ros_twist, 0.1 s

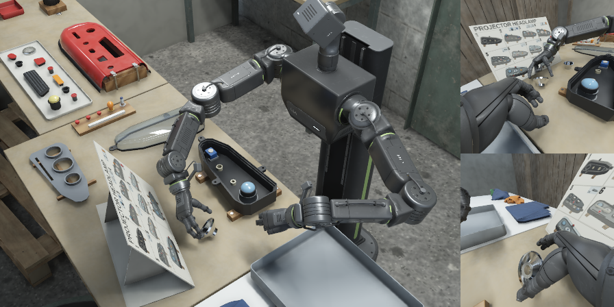R 612 106 54, -43 52 -74, 77 63 0, 81, tips 12 -10 103, 20 88 104, 5 88 106, -9 34 55, -18 33 50. L 483 260 119, -27 -47 -84, -87 50 0, 24, tips 13 -21 105, 20 -58 106, 5 -57 105, -8 -34 55, -18 -32 50. Base. Camera 1158 1053 1311, -42 -61 -67, -81 58 -3

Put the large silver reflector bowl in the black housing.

right_twist: {linear: {x: 0.002, y: -0.002, z: -0.034}, angular: {x: 0.00, y: 0.00, z: 0.00}}
right_gripper: {position: 0.081}
right_thumb: {thumb_x: 0.000, thumb_y: 0.035, thumb_z: 0.005}
right_index: {index_x: 0.000, index_y: -0.026, index_z: 0.005}
right_middle: {middle_x: 0.000, middle_y: -0.009, middle_z: 0.005}
right_ring: {ring_x: 0.000, ring_y: 0.000, ring_z: 0.000}
right_little: {little_x: 0.000, little_y: 0.000, little_z: 0.000}
left_twist: {linear: {x: 0.000, y: 0.000, z: 0.000}, angular: {x: 0.00, y: 0.00, z: 0.00}}
left_gripper: {position: 0.024}
left_thumb: {thumb_x: 0.000, thumb_y: 0.000, thumb_z: 0.000}
left_index: {index_x: 0.000, index_y: 0.000, index_z: 0.000}
left_middle: {middle_x: 0.000, middle_y: 0.000, middle_z: 0.000}
left_ring: {ring_x: 0.000, ring_y: 0.000, ring_z: 0.000}
left_little: {little_x: 0.000, little_y: 0.000, little_z: 0.000}
cmd_vel: {linear: {x: 0.000, y: 0.000}, angular: {z: 0.00}}
